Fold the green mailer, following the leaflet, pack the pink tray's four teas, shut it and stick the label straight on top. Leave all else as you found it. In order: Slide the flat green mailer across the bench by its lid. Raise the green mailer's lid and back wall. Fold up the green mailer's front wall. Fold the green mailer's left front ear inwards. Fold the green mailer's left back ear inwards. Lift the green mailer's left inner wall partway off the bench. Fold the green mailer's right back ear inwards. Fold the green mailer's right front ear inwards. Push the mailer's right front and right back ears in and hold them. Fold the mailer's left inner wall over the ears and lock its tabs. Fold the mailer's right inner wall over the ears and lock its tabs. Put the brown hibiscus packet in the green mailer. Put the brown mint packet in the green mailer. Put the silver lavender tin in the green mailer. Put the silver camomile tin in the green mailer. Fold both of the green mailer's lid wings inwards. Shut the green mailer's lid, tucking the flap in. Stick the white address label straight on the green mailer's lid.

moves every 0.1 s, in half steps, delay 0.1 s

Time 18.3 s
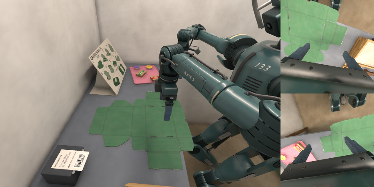C535 R552607455499600500501500400110e590563521 L519599365501600500501500400110e557553301

B537482497
B525488498
B512494499
hold
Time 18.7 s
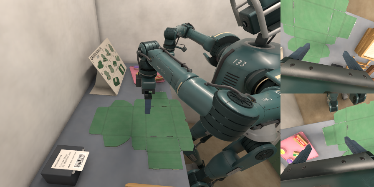C535 R541607462500600499501499400110e579563527 L507599372501600500501500400110e545553307

hold
hold
hold
hold
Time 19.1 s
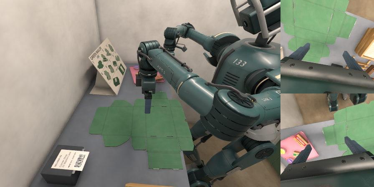C535 R541607461499600500501500400110e580563526 L508599371501600500501500400110e545553307

hold
R488506492501500503460 L491504499501500503460
R472512484500500507460 L482510498501500506500
R451524469499500512460 L475516498501500506500
R433532457502500516461 L471520497502500508500
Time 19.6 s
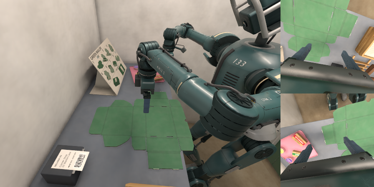C535 R538608459496600500501500400095e575563524 L506600371498600500501500400092e545554307

R421538449502502518500 L459526496502502511500
R416540445501502520500 L450530492503502514500
R415542444500500522500 L444532493503502514500
R415542444499500523500e443512452 L441534494503502517500
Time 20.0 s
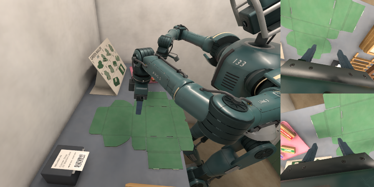C535 R522616448484599500500500400060e562565515 L497605370490600502500502400070e544557307

R415540444500500522500e446508448 L440536493503500517500
R413540446500500522500 L440536493503500517500e495520504
R413540446500500522500 L440536493503502517500e495518504
R415540447499502523500e455528445 L440534493505502518500e495518504
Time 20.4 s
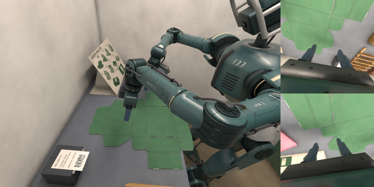C535 R504625436469595500500500400060e551567504 L484613368479598504499504400070e543561308

R416542445500500522500 L441538494505502518500e498520503
R415540444500500522500 L440536493503500517500
R413540446501500523500 L440534493502500518500
R415542447500502522500 L440536493503502517500
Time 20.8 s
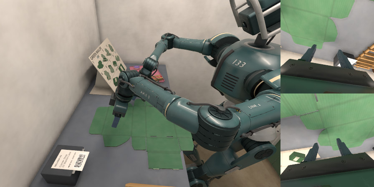C535 R487633425456590500499500400060e543574491 L472620367468594506497506400070e542566310

R426554457 L441538494504502515500
R439562468499500504500 L441536494503500514500
R461556486 L444534493502500511500
R479542495 L447532493502500508500
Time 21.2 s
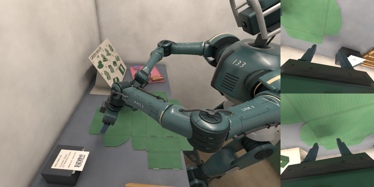C535 R474643417449586501499500400060e539580481 L461627365459591508496507400070e540571313

R493532500 L454526493501500506500
R498528499 L463522497501500506500
R501528498 L472516498
R499528497 L479514498
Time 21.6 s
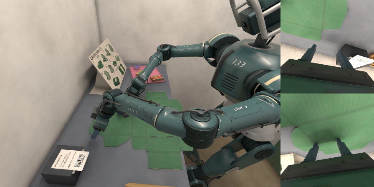C535 R471650416449586500499500400060e539584478 L451634364455589509495508400070e538576320

R501530498 L487508498
R501530498501500498500
hold
hold
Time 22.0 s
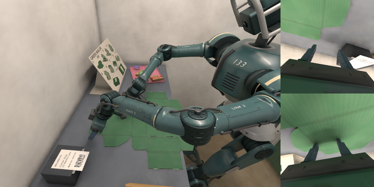C535 R471650416447585500499500400060e539584478 L449634364454588509495508400070e538577321

hold
hold
L494506498
hold
hold
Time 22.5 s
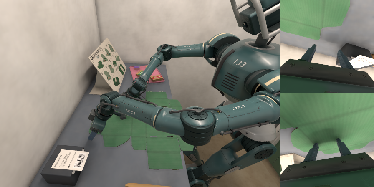C535 R471650416447585500499500400060e539584478 L449635364454588509495508400070e538577321

L494504501
hold
hold
R499520497
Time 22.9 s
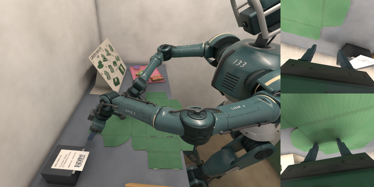C535 R471650416447585500499500400060e539584478 L448635364454588509495508400070e538577322

R499512497
R492510497 L498504499
R482510498
R466510501
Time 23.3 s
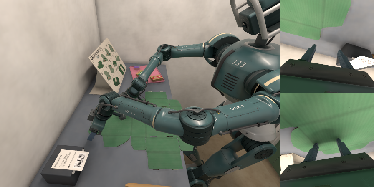C535 R470650415448585500499499400060e538584477 L448635364454588509495508400070e538577322

R452512503
R441512505
R439512504
R441512505
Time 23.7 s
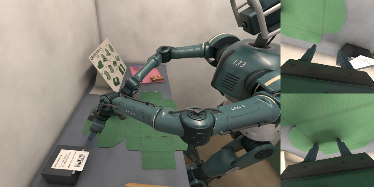C535 R459650415448586500500499400060e537585470 L448635364454588509495508400070e538577322

R443512505
R455512506
R471512504
R485512504
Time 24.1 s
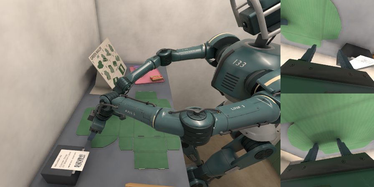C535 R451650415448586500500499400060e536586462 L448635364454588509495508400070e538577322

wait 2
R497512505
hold
R492512504 L498510499
R487512505502500501500 L498520499e501504503
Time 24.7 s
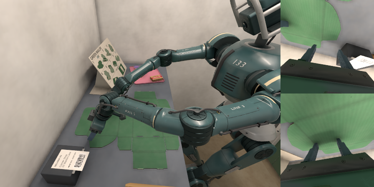C535 R450650415448585500500499400060e536586461 L448635364454588509495508400070e538577322

R479514505501498503500 L499536497498498499500e500510507
R474516506502496504500 L501544496498496499500e500514507
R477516509 L501540496500496500500
R483518508502498501500 L498528496
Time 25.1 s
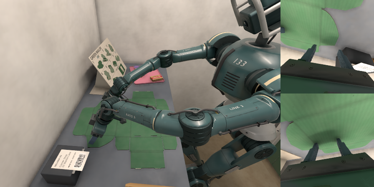C535 R446650415446584498502499400060e536586457 L449643363454589508497507400070e538580323

R490518508502500501500 L499516497
hold
hold
hold
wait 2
